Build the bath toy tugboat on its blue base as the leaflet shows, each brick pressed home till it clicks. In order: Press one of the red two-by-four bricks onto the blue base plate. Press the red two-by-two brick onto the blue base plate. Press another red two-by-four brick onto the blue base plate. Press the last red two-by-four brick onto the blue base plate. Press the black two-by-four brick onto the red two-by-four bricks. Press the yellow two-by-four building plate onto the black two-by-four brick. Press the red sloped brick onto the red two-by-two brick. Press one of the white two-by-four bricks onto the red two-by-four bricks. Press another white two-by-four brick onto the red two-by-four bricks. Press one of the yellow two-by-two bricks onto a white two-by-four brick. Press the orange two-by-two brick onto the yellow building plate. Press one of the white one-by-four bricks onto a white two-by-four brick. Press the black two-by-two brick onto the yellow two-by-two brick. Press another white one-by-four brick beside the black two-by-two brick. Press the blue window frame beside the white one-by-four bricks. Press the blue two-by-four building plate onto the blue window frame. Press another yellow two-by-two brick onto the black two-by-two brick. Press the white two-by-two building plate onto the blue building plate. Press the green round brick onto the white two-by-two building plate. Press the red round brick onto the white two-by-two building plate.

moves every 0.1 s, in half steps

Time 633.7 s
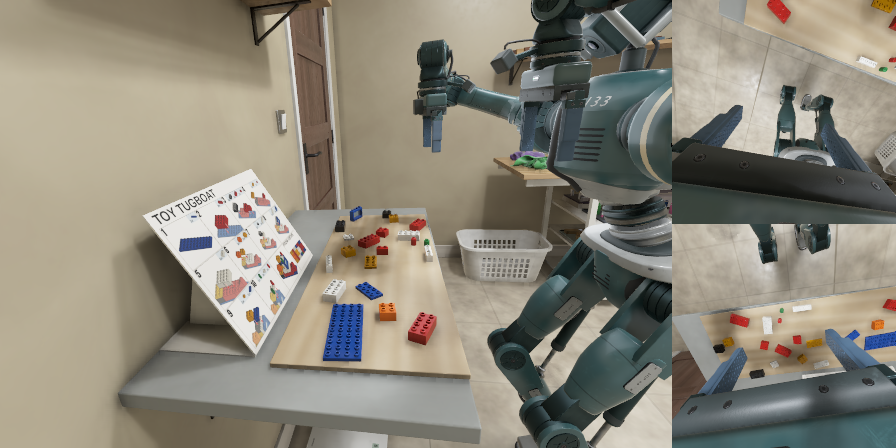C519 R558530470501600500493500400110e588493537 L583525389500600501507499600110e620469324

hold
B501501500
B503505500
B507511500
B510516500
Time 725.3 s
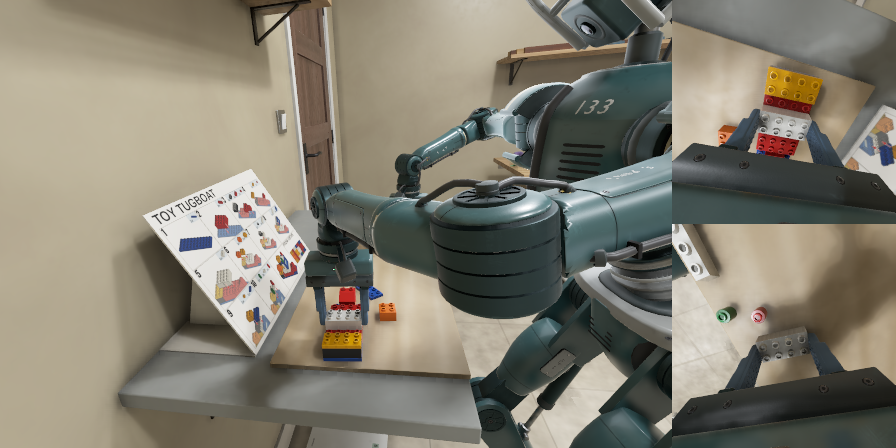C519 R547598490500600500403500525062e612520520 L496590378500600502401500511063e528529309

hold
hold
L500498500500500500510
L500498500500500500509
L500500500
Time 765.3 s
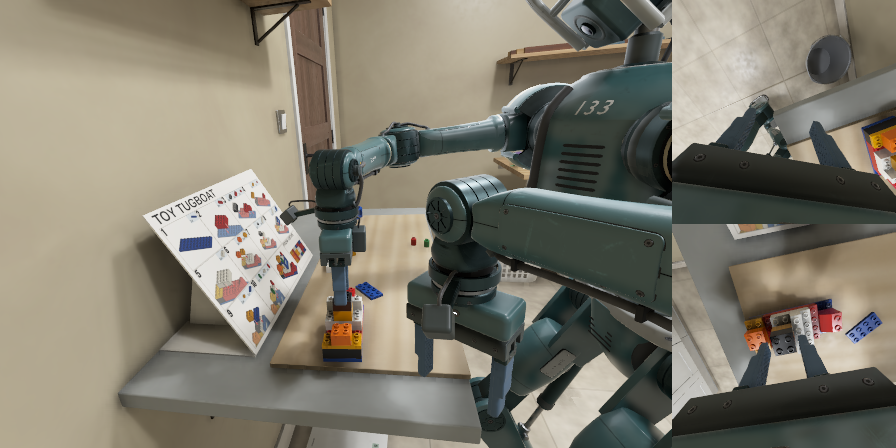C519 R497577377500600500509500600039e532524443 L530580328500600500431500572076e564522261

R495444530500498500536
R492456560
R488474587500496500500
R484488613500494498500
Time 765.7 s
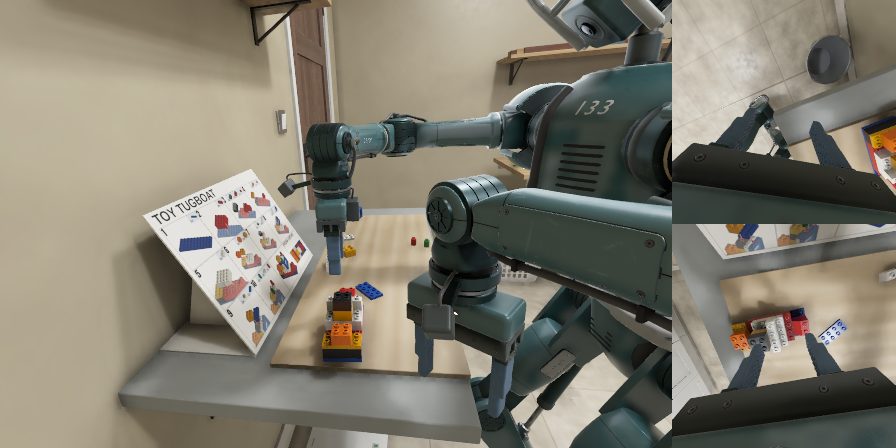C519 R494569392499600500506500600063e533519454 L530580328500600500431500572076e564522261

R484500629500492498500
R483518634500492500500
R483536634502492500500
R484554636502492500500
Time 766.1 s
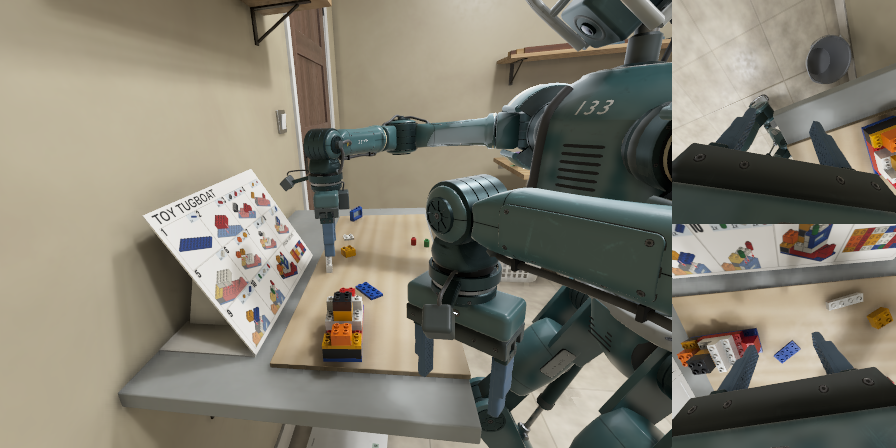C519 R491574421500600500500500600075e539521476 L530580328500600500431500572076e564522261

R483566632500492500500
R484570619500494500500
R485568600502496500500
R490552570502496500500
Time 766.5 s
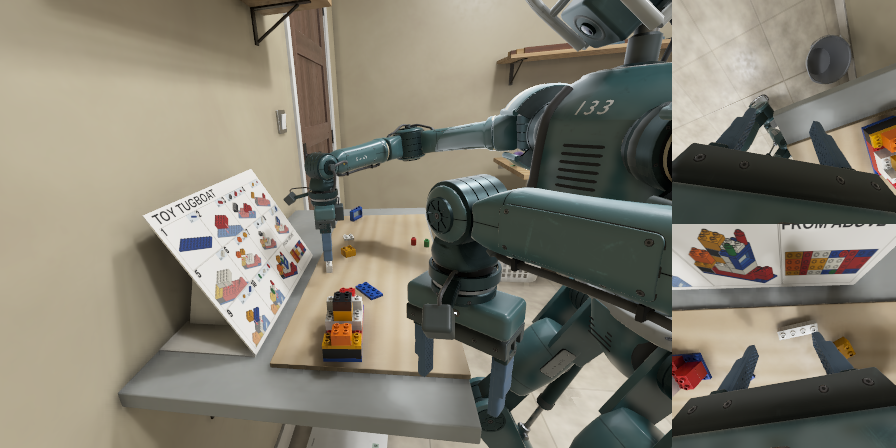C519 R488589445500600500496500600075e548527489 L530580328500600500431500572076e564522261

R494534543
R497516519
hold
hold
hold
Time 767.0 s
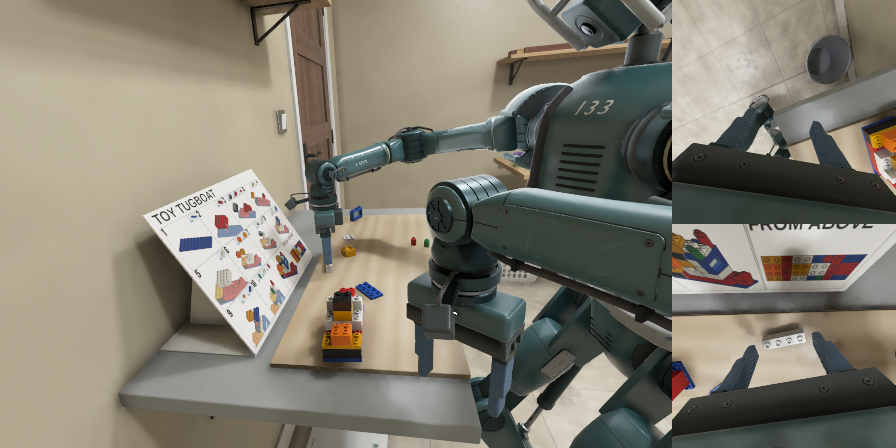C519 R487592449500600500495500600075e549529490 L530580328500600500431500572076e564522261

hold
R500508500
R502518501
R502526501
R500526502
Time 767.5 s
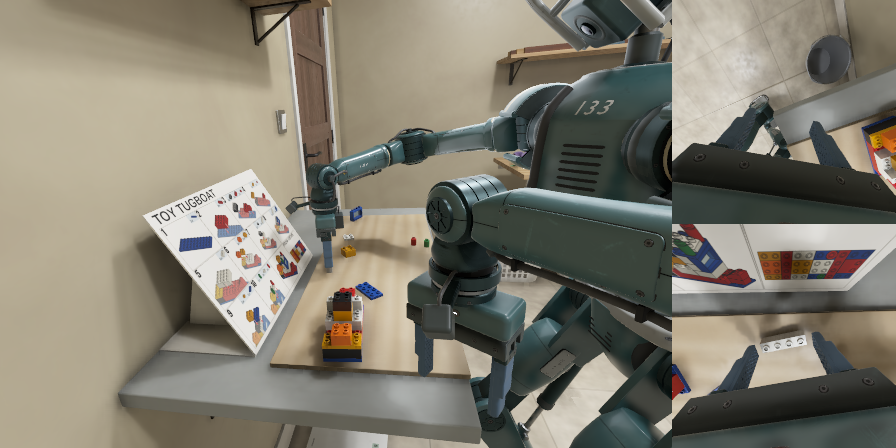C519 R487595449500600500495500600075e550531490 L530580328500600500431500572076e564522261

R500520500
R500512500500500500476
hold
hold
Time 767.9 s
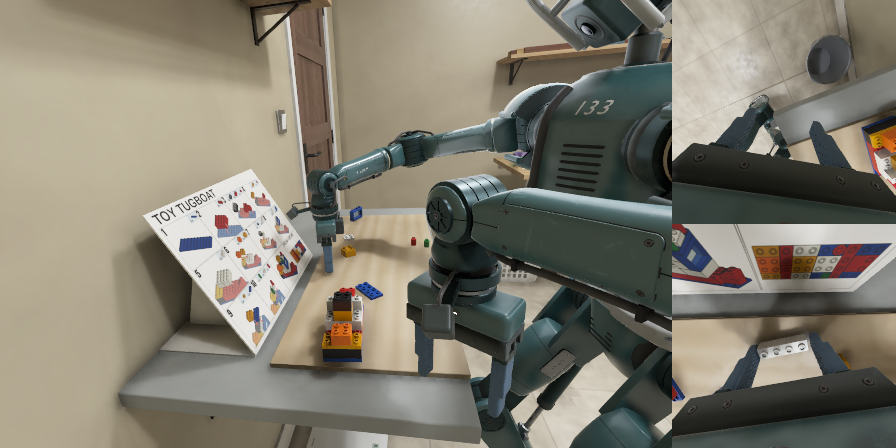C519 R487598449500600500495500600064e550532490 L530580328500600500431500572076e564522261

hold
R500500500
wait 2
R501484487500492500500
R503466470500482500500
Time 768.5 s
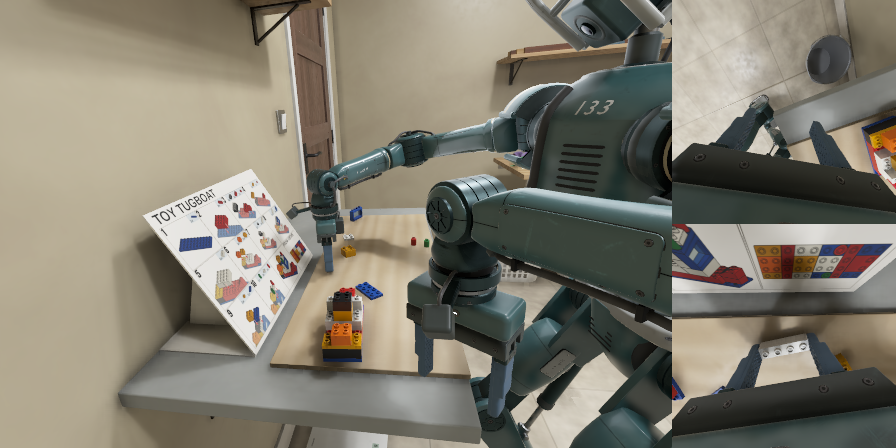C519 R487597448500600500493500600062e549531490 L530580328500600500431500572076e564522261

R509440444500466500500
R513424421500450500500e475460473
R516416397500436500500
R518420382502426500500
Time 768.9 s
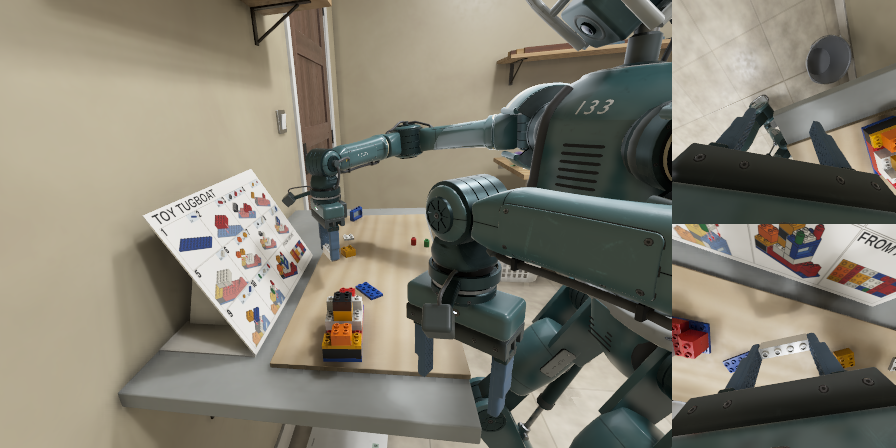C519 R490582432500600500459500591062e544524484 L530580328500600500431500572076e564522261

R519442378502424500500
R519464376500422498500
R518490378500424498500
R518506378500424500500
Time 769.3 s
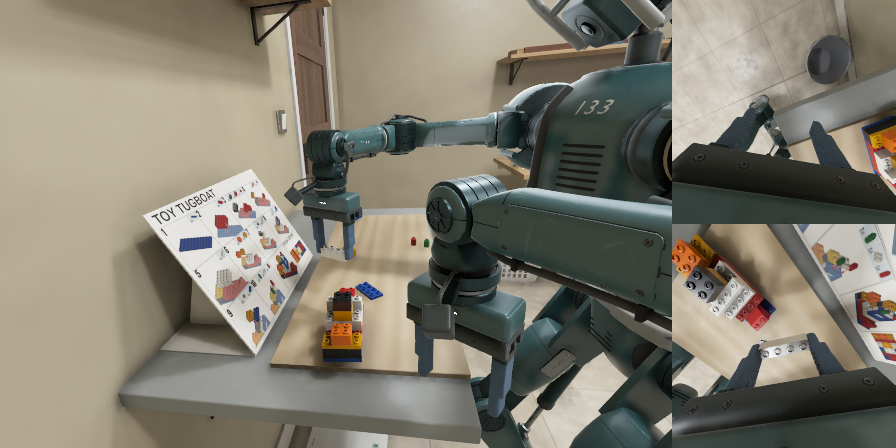C519 R494573405501600501415500553062e536520467 L530580328500600500431500572076e564522261

R515520391498432500500
R513526408498442500500
R509526438500460500500
R507520461500476500500
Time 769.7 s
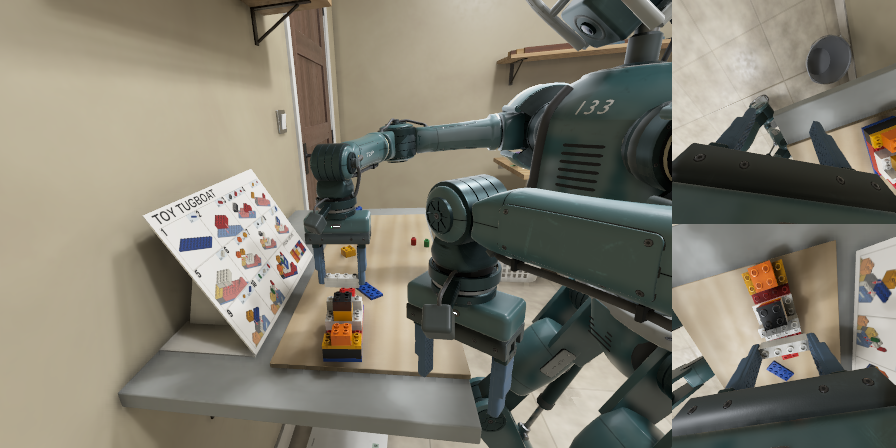C519 R497578386500600500401500513062e533522452 L530580328500600500431500572076e564522261

R502510483498490500500
hold
R500500502500500500500
hold
